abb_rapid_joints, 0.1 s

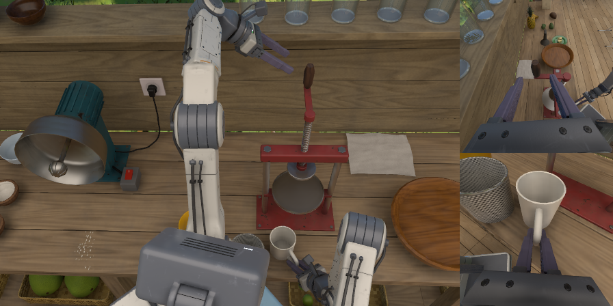R joints -34 73 121 140 60 -11, 553 159 31, 13 76 -64, 98 -17 0, 12. L joints 50 19 67 50 89 96, 707 407 613, 63 -44 -64, -57 -82 0, 54. Torso joints 875. Camera 116 -162 1292, 35 50 -79, 78 -62 -5
T_ROB_R: MoveAbsJ [-33.6,72.7,121.0,140.1,60.1,-11.4], vmax, fine, tool0;
T_ROB_R: g_MoveTo 11.5;
T_ROB_L: MoveAbsJ [50.2,18.9,67.4,49.9,88.6,96.3], vmax, fine, tool0;
T_ROB_L: g_MoveTo 54.3;
Set_torso [875.2];

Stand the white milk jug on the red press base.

T_ROB_R: MoveAbsJ [-33.6,71.7,121.8,140.0,59.9,-11.1], vmax, fine, tool0;
T_ROB_R: g_MoveTo 0.0;
